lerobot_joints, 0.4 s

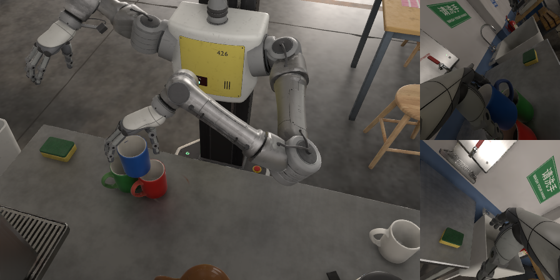R joints 91 126 -52 140 -94 84 -126, 363 -422 242, 16 -27 -95, 92 -30 24, 104, tips 9 -11 133, 25 113 134, 7 113 136, -11 113 132. L joints 78 30 -41 112 -122 82 -150, 520 -108 164, 27 -10 -96, -54 81 -24, 104, tips 9 10 133, 25 -112 135, 7 -113 136, -11 -113 131. Torso joints 591. Camera 1032 257 893, -63 -18 -76, -28 96 0
{"right_j1.pos": 90.9, "right_j2.pos": 125.9, "right_j3.pos": -52.3, "right_j4.pos": 139.8, "right_j5.pos": -94.3, "right_j6.pos": 84.3, "right_j7.pos": -126.1, "right_grip.pos": 100, "right_thumb_x.pos": 8.7, "right_thumb_y.pos": -10.6, "right_thumb_z.pos": 132.8, "right_index_x.pos": 24.5, "right_index_y.pos": 112.6, "right_index_z.pos": 134.4, "right_middle_x.pos": 6.8, "right_middle_y.pos": 112.6, "right_middle_z.pos": 135.7, "right_ring_x.pos": -11.3, "right_ring_y.pos": 113.2, "right_ring_z.pos": 131.6, "left_j1.pos": 78.2, "left_j2.pos": 30.2, "left_j3.pos": -41.0, "left_j4.pos": 112.3, "left_j5.pos": -122.4, "left_j6.pos": 82.0, "left_j7.pos": -150.4, "left_grip.pos": 100, "left_thumb_x.pos": 8.8, "left_thumb_y.pos": 10.2, "left_thumb_z.pos": 132.6, "left_index_x.pos": 24.7, "left_index_y.pos": -111.7, "left_index_z.pos": 135.0, "left_middle_x.pos": 7.1, "left_middle_y.pos": -112.6, "left_middle_z.pos": 135.6, "left_ring_x.pos": -11.1, "left_ring_y.pos": -113.1, "left_ring_z.pos": 131.5, "t1.pos": 591.5}

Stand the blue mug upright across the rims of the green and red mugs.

{"right_j1.pos": 90.9, "right_j2.pos": 126.0, "right_j3.pos": -52.4, "right_j4.pos": 139.8, "right_j5.pos": -94.3, "right_j6.pos": 84.3, "right_j7.pos": -126.1, "right_grip.pos": 100, "right_thumb_x.pos": 8.5, "right_thumb_y.pos": -10.4, "right_thumb_z.pos": 132.7, "right_index_x.pos": 24.6, "right_index_y.pos": 112.6, "right_index_z.pos": 134.4, "right_middle_x.pos": 6.8, "right_middle_y.pos": 112.7, "right_middle_z.pos": 135.7, "right_ring_x.pos": -11.2, "right_ring_y.pos": 113.3, "right_ring_z.pos": 131.5, "left_j1.pos": 79.5, "left_j2.pos": 30.3, "left_j3.pos": -40.5, "left_j4.pos": 111.6, "left_j5.pos": -121.3, "left_j6.pos": 82.5, "left_j7.pos": -150.5, "left_grip.pos": 100, "left_thumb_x.pos": 8.6, "left_thumb_y.pos": 10.4, "left_thumb_z.pos": 132.5, "left_index_x.pos": 24.8, "left_index_y.pos": -112.1, "left_index_z.pos": 134.8, "left_middle_x.pos": 6.1, "left_middle_y.pos": -112.6, "left_middle_z.pos": 135.6, "left_ring_x.pos": -11.1, "left_ring_y.pos": -113.3, "left_ring_z.pos": 131.4, "t1.pos": 591.6}
